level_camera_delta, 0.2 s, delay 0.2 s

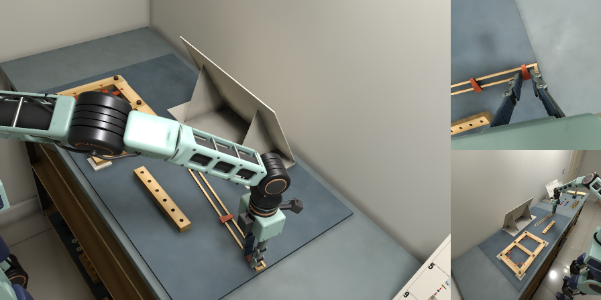R 160 937 646, 1 100 0, 50 0 -87, 24. Base. Camera 974, 7 68 73, 99 -10 0

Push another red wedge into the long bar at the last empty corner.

R500491500500500500495
